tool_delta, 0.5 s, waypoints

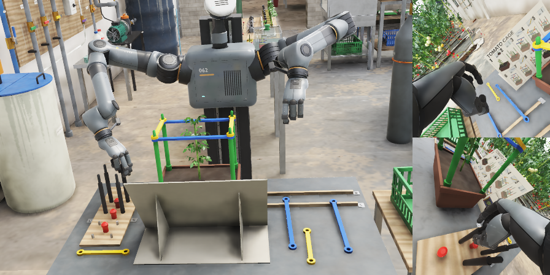R -370 767 1484, 4 100 -4, 66 -6 -75, 29, tips 17 24 123, 26 69 125, 6 70 124, -13 40 67. L 224 559 1341, 0 100 0, 26 0 97, 14, tips 17 -25 108, 26 -68 109, 6 -44 75, -13 -41 67. Base. Camera 910, -3 40 91, 100 8 0

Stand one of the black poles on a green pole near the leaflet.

R500498515500500500495t500503500i500496500m500496500r500500500 L500500500500500500501t500501500i500500501m500500500r500500500 B500500500
